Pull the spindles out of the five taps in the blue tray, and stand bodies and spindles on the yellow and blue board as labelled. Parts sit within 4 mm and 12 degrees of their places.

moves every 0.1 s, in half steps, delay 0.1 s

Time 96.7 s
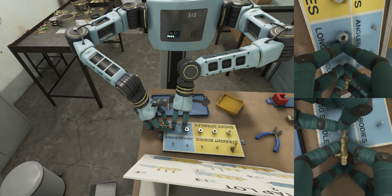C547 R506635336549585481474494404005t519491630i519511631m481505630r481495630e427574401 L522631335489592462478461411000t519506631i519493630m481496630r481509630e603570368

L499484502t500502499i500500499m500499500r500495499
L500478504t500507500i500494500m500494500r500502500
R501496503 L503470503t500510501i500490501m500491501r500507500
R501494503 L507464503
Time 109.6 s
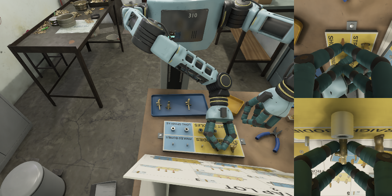C547 R554629312490551415599501489010t519487631i519514631m481507630r481492630e496564383 L579614326472596503489500401000t519507631i519492631m481494630r481505630e639575385

Rt500486500m500516501r500485501
Rt500492500i500508500r500487501
hold
Rm500503500
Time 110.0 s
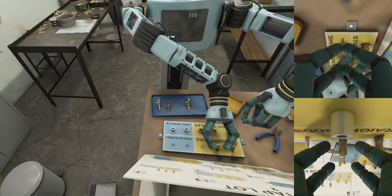C547 R554629312490551415599501489034t519475631i519525631m481522631r481478631e496564383 L579614326472596503489500401000t519507631i519492631m481494630r481505630e639575385

Rr500498500
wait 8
R497494505
R498488510t499504500i500495500m500495500r500505500
R499472517
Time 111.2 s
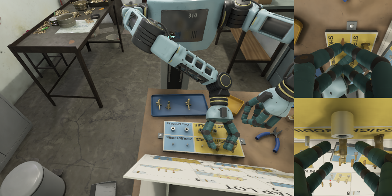C547 R554629313490551415599501489033t519475631i519525631m481524631r481476631e496563383 L579614326472596503489500401000t519507631i519492631m481494630r481505630e639575385

R501452527t500504500i500495500m500495500
R497424540t500504500i500495500m500496500r500505500
R487406556502502501500t500501500i500497499m500497499r500503499
R464412578507502499500t500508498i500487496m500487496r500513496
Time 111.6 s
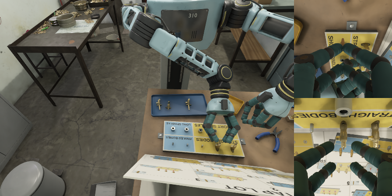C547 R554621317491551415599500489022t519481631i519519631m481519631r481481631e494559383 L579614326472596503489500401000t519507631i519492631m481494630r481505630e639575385

R439434602514502498500t500503500i500495499m500495499r500505499e422432506 L497498503
R414462623521504497500t500508498i500488496m500488496r500512496e402442507 L492500503
R397484637526506497500t500498501i500505502m500505502r500495502 L485500504
R389496645530508496500 L462504506
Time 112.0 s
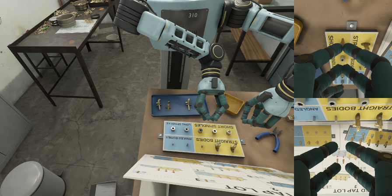C547 R545612332491558419599500489007t519487630i519510628m481509628r481490628e484547384 L579614326472596503489500401000t519507631i519492631m481494630r481505630e639575385

R385502647533508495500 L436506510
R385504647535508496500 L408510513
R388506642532508497500 L391514516e447502462
R404506621528506497500 L389524515
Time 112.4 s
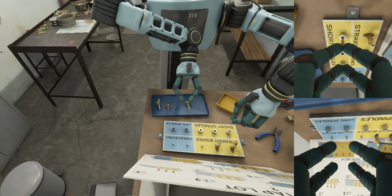C547 R528612355490570430599499486018t518483631i519517631m481516631r481484631e466541387 L569615327473596503489500401000t519507631i519492631m481494630r481505630e636576382

R426506593522506499500 L398534515
R453504558 L422542510
L450544508
R491502514 L473534505
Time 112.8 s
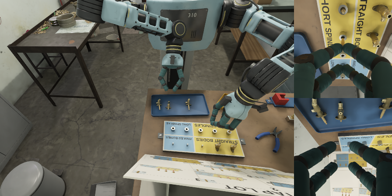C547 R516613369490577438599500483018t518483631i519517631m481516631r481483631e454540391 L554621329473596503489500401000t519507631i519492631m481494630r481505630e628577377

L489524504
hold
L498506504
hold
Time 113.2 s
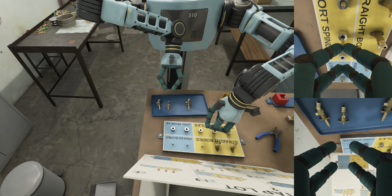C547 R516613370489578439598500483018t518483631i519517631m481516631r481483631e453540391 L552625329472596503489500401000t519507631i519492631m481494630r481505630e626579376

hold
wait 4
L502498501
hold
hold
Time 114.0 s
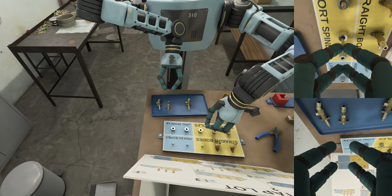C547 R516613370489578439598500483018t519483631i519517631m481516631r481483631e453540391 L552625329472596503489500401000t519507631i519492631m481494630r481505630e626580376

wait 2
L498500504498500499500
L497504503496500498500
L497506503
L497506503
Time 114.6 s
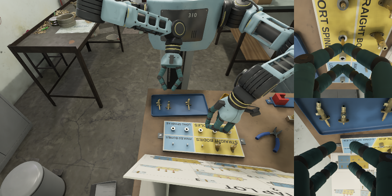C547 R516613370489578439598500483018t518483631i519517631m481516631r481483631e453540391 L552625329473596502489499401000t519507631i519492631m481494630r481505630e626580376

hold
hold
L499500502
hold
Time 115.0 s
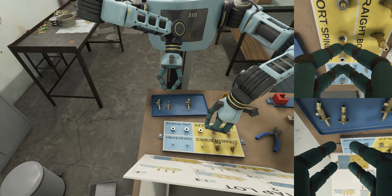C547 R516613370489578439598500483018t518483631i519517631m481516631r481483631e453540391 L551626329473596501489498401000t519507631i519492631m481494630r481505630e626580376

hold
L499504502i500516492
L501510503
L501514503
L501516503
hold
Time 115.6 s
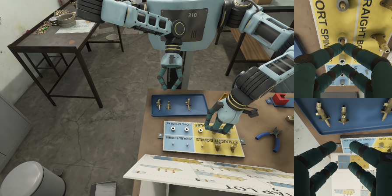C547 R516613370489578439598500483018t518483631i519517631m481516631r481483631e453540391 L552627329473596501489498401000t519507631i519492631m481494630r481505630e626580376

Lt500494497i500512494m500509496r500491495
Lt500498499i500504498m500503498r500497498
Lt500501500i500499500m500499500r500501500
Lt500503500i500497500m500497500r500503500
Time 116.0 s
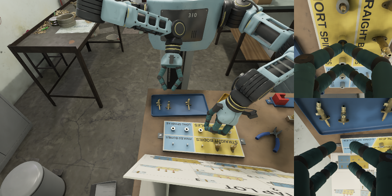C547 R516613370489578439598500483018t518483631i519517631m481516631r481483631e453540391 L552629329473596501489498401000t519508631i519492631m481494630r481506630e626581376

Lt500505500i500495500m500495500r500505500
Lt500507500i500493500m500494501r500507501
Li500495500m500494501r500507501
Lt500503500
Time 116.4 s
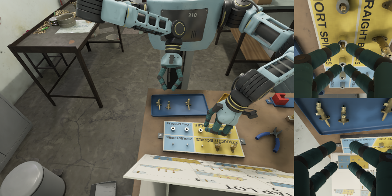C547 R516613370489578439598500483018t518483631i519517631m481516631r481483631e453540391 L552629329473596501489498401009t519513631i519487631m481489630r481510630e626581376

hold
Lm500498500
Lr500501500
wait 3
R498498504 L499492502
R499498506 L499486502500498500500
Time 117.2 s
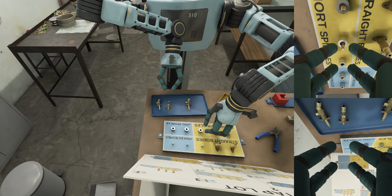C547 R516613370489578439598500483018t518483631i519517631m481516631r481483631e453540391 L552629329473596501489498401015t519516631i519484631m481485631r481515631e626581376

R500498509 L499472502503494503500
R501500512 L500462504508486512500
R501500512501500498500 L501456507520466529500
R503502512 L503456512531446547500
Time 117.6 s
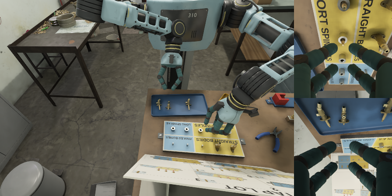C547 R516613370489578439598500483018t518483631i519517631m481516631r481483631e453540391 L552626329471596502492500400015t519516631i519484631m481485631r481515631e627580376

R502504510 L506462520548428562500
R502506510 L508466530563420573500
R501510507 L509470537577420577500
R502514505 L507472541587424578500
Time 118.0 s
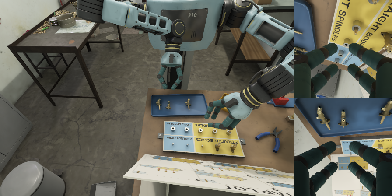C547 R516614372490579439598500483018t518483631i519517631m481516631r481483631e454540391 L551619332444583507521522405015t519516631i519484631m481484631r481515631e635583383

R499524502 L507474543598432579500
R497534497 L506476545605442577500
R495548491 L507478543610454576500
R497556488 L505478542608466572500
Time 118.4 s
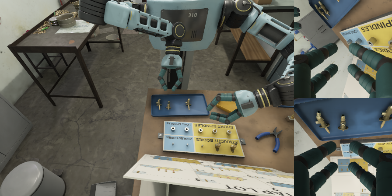C547 R516617372489579439598500483018t518483631i519517631m481516631r481483631e455541390 L552615339413547511532573440015t519516631i519484631m481484631r481516631e645590394

R496552489 L504482535593478561500
R497542492 L502488525570488548500
R497526497 L501492516545494532500
hold
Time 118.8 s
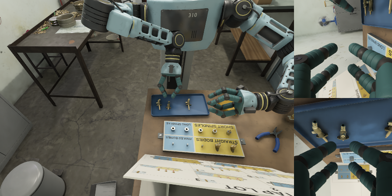C547 R516625370489579439598500482018t519483631i519517631m481516631r481483631e457545387 L552611344401509511508599490015t519516631i519484631m481484631r481516631e648596402

hold
hold
hold
hold
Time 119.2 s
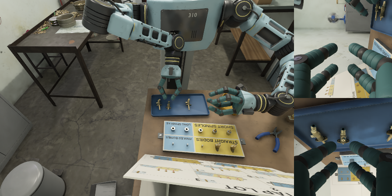C547 R516627369489579439598500482018t518483631i519517631m481516631r481483631e457546387 L552610345401500511500600500015t519516631i519484631m481484631r481516631e648597403

hold
hold
L497498503
hold
hold
L497500503
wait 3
R496508494
R495516487
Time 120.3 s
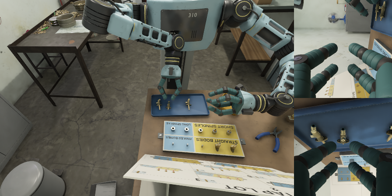C547 R516627369489579439598500483018t519483631i519517631m481516631r481483631e457546387 L552610345401500511500600500015t519516631i519484631m481484631r481516631e648598403

R494524484
R494524484
R495522487
R496520489
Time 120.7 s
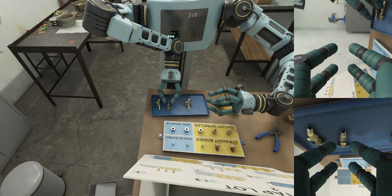C547 R516630367489579439598500483018t519483631i519517631m481516631r481483631e457548386 L552610345401500511500600500015t519516631i519484631m481484631r481516631e648598403

hold
hold
hold
R497500501
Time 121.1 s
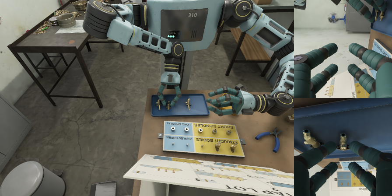C547 R515632365489579439598500483018t519483631i519517631m481516631r481483631e457549386 L552610345401500511500600500015t519516631i519484631m481484631r481516631e648598403

Rt500504500i500496500m500495500r500504500
hold
Rt500504500i500495500r500504500
Rt500504500i500495500m500495500r500505500
Rt500504500i500495500m500495500
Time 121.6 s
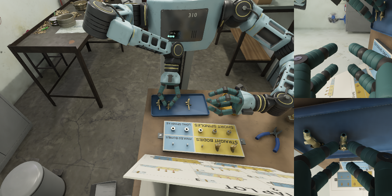C547 R515633365489579439598500483010t518487631i519513631m481512631r481487631e457549386 L552610345401500511500600500015t519516631i519484631m481484631r481516631e648598403

Rt500504500i500495500r500504500
Rt500504500i500495500m500495500r500505500
Rt500499500i500501500m500495500
Ri500501499r500505500
